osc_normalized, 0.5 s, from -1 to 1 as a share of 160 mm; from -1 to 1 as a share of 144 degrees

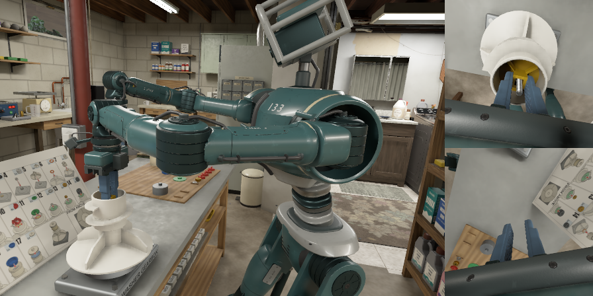R 541 -239 287, 0 0 -100, 95 31 0, 20. L 523 18 216, -1 0 -100, -41 -91 0, 20. Base. Camera 386 725 507, -20 -95 -22, -98 19 5

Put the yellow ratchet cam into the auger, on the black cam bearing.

[0.000, 0.000, 0.000, 0.000, 0.000, 0.000, 0.63, 0.000, -0.001, -0.038, 0.000, -0.002, 0.000, 0.44, 0.000, 0.000, 0.000]
